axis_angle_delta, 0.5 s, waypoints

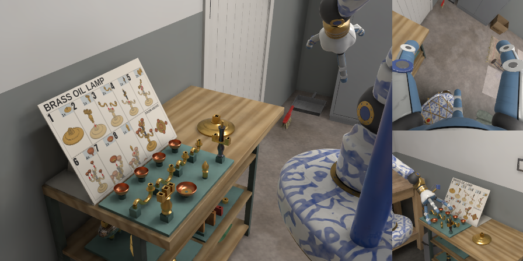R 380 -201 353, 44 -64 -63, -85 -52 -7, 142, tips 0 -82 147, 71 41 147, -71 41 147. Base. Camera -371 681 712, 76 -43 -49, -49 -87 1

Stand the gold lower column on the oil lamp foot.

position: 0.1 -0.1 -0.1; rotation: 0.78 0.62 -0.09 0.1
base: 6.4 -7.2 12.6
